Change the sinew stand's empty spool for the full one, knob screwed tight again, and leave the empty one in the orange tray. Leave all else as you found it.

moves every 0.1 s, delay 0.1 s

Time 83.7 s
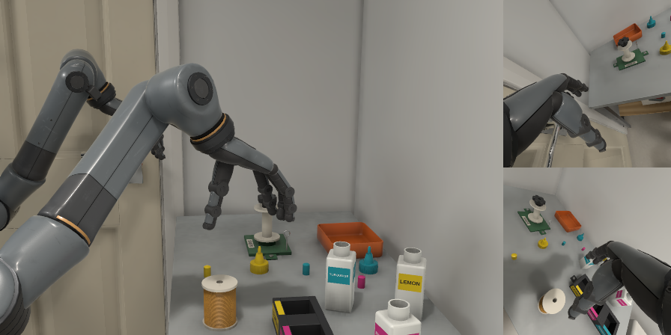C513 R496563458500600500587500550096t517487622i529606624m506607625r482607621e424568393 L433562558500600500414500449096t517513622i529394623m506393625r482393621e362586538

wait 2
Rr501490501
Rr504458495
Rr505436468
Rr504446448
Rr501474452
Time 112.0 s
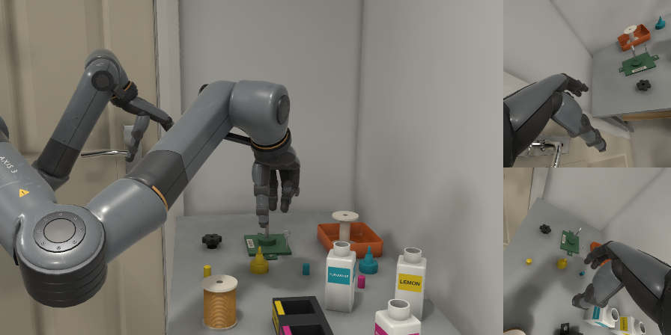C513 R505570481501600500532500595069t517504623i527590625m506590624r487541566e444556397 L444562565500600500414500449096t517513622i529394623m506393625r482393621e372586544

R467511456499493501500
R469515459499494501500
R475515467500495501500
R482513476500496501500
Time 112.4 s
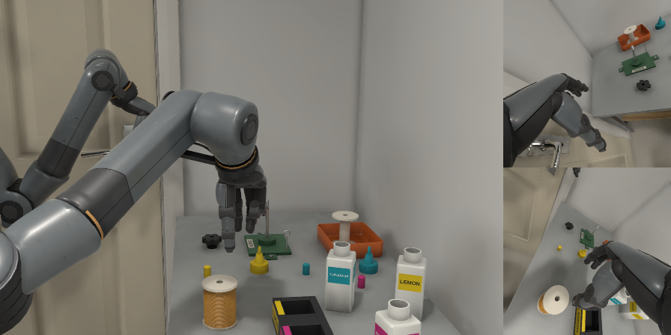C513 R491574463501600500523500597069t517504623i527590625m506590624r487541566e426559385 L444562565500600500414500449096t517513622i529394623m506393625r482393621e372586544

R491508487
R497503496
hold
R500501500
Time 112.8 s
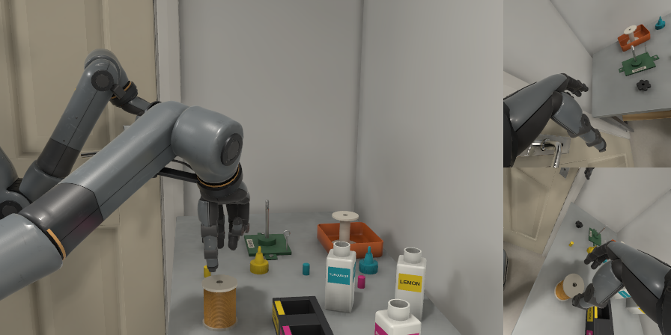C513 R486577457501600500519500598069t517504623i527590625m506590624r487541566e418561382 L444562565500600500414500449096t517513622i529394623m506393625r482393621e372586544

R500502499
R499511499
R499522500
R499528500
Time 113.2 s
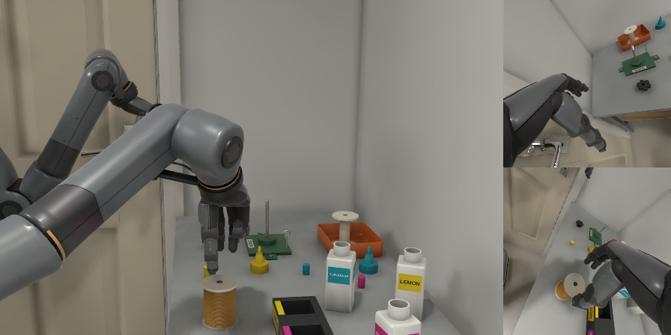C513 R486579457500600500519500598069t517504623i527590625m506590624r487541566e417561382 L444562565500600500414500449096t517513622i529394623m506393625r482393621e372586544

R500527500t500504500i500496500m500497500
R500522500500500500500t500506500i499494500m500495500
R500516500t500506500m500495500
R499508500t500506500i499494500m500495500
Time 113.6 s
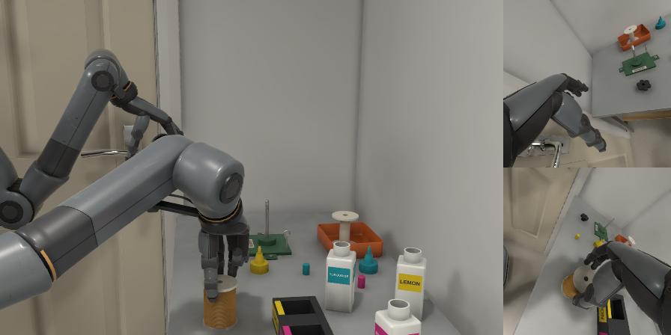C513 R486591457500600500519500598064t517506623i527587625m506588624r487541566e414563382 L444562565500600500414500449096t517513622i529394623m506393625r482393621e372586544

Rt500505500i499495500m500495500
Rt500505500i499495500m500495500
Rt500504500i500495500m500495500
Rt500504500i500495500m500495500
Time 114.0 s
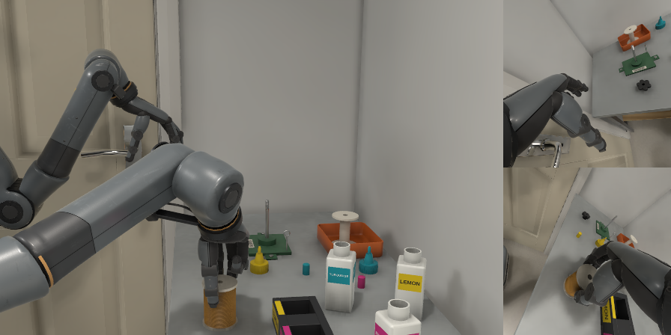C513 R486593457500600500519500598051t517513623i527580625m506582624r487541566e413564382 L444562565500600500414500449096t517513622i529394623m506393625r482393621e372586544

Rt500504500i500495500m500495500
Rt500499500i500495500m500495500
Rt500502500i500499500m500499500
Rt500508499i500498499m500498499r500500498
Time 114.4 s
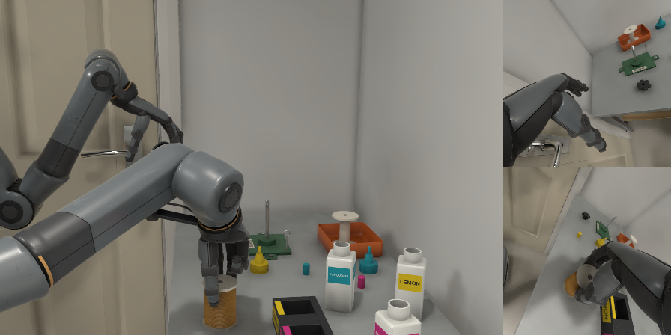C513 R486593457500600500519500598045t517514623i526576625m506577625r487541566e413564382 L444562565500600500414500449096t517513622i529394623m506393625r482393621e372586544

Rt501515498i500497499m500497498r500500497
Ri500495499m500495498
R500498501t501513499i499493500m500493499r500500497
R501489502r500500497
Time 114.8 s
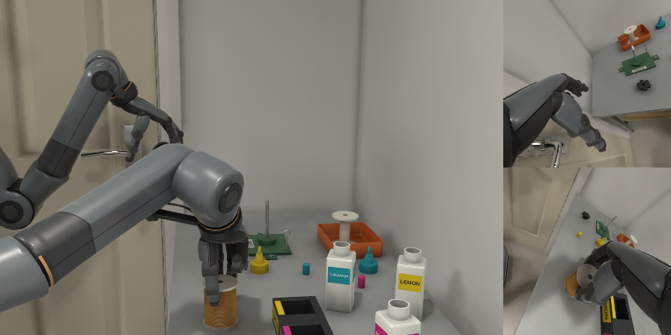C513 R486593457500600500519500598043t517517623i526576624m506577624r487541564e413564382 L444562565500600500414500449096t517513622i529394623m506393625r482393621e372586544

R501478502i499492499
R501465503500502500500r500500497
R501456506500504500500
R503454514500505500500
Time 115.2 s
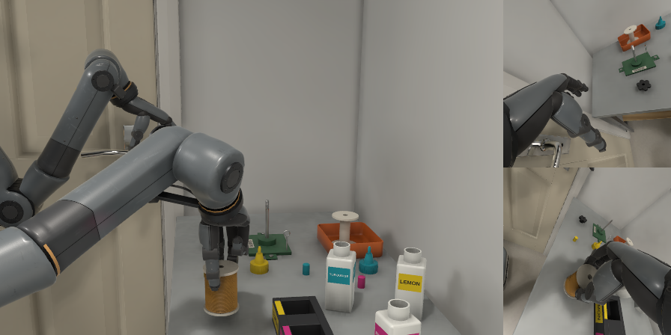C513 R486584457500600500520500598043t517516624i526575625m506577625r487541561e416562382 L444562565500600500414500449096t517513622i529394623m506393625r482393621e372586544

R506458524500506500500t501513498i500494499r500501497
R509468534500507500500
R511479543500507500500
R512487548500506500500e538491522
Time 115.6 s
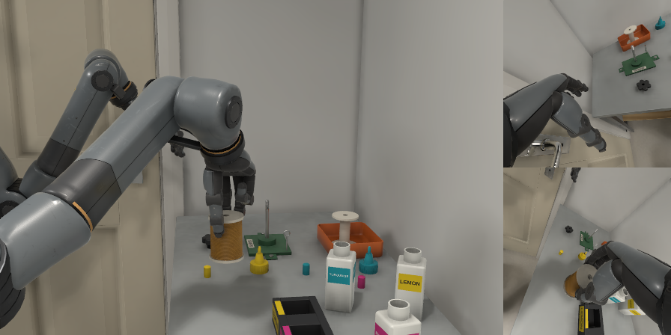C513 R488567467500600500529500596043t517516624i526575625m506577625r487541558e428557385 L444562565500600500414500449096t517513622i529394623m506393625r482393621e372586544

R513492549500506500500r500501499
R512495550501506500500
R512496550501507500500
R512496550501507499500
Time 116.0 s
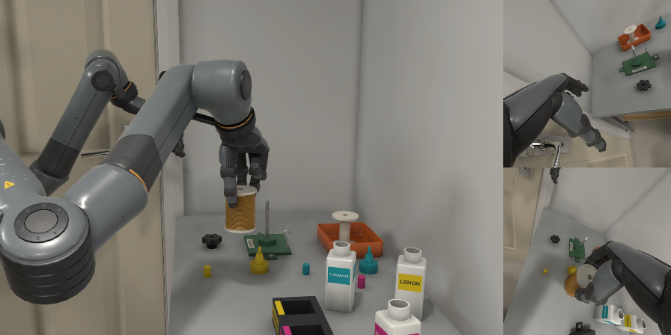C513 R494562488499600499538501593043t517516624i526575625m506577625r486542556e445552395 L444562565500600500414500449096t517513622i529394623m506393625r482393621e372586544

R512496550501506499500
R512498551501506499500
R512500551501506499500
R512501551500506500500
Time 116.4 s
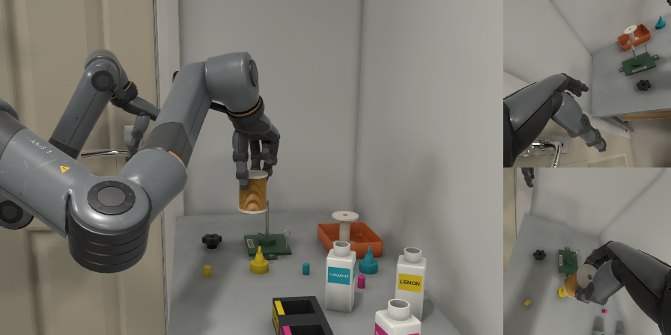C513 R499561509500600499547501588043t517516624i526576625m506577625r486543556e457551412 L444562565500600500414500449096t517513622i529394623m506393625r482393621e372586544

R512502550500506500500
R510504545501506499500
R508505539501505499500
R506504530
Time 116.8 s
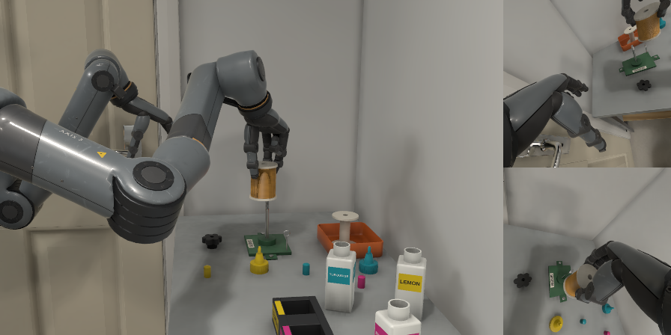C513 R505562529499600499555501584043t517516624i526576625m506577625r486543556e464549431 L444562565500600500414500449096t517513622i529394623m506393625r482393621e372586544

R505503521500501499500
R502504511
R500505503
R500503500501500500500
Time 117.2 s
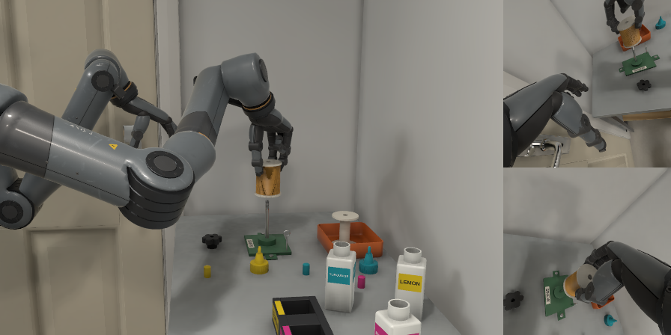C513 R507563539500600499557501582043t517516624i526576625m506577625r486543556e465548440 L444562565500600500414500449096t517513622i529394623m506393625r482393621e372586544

hold
hold
hold
R498501501
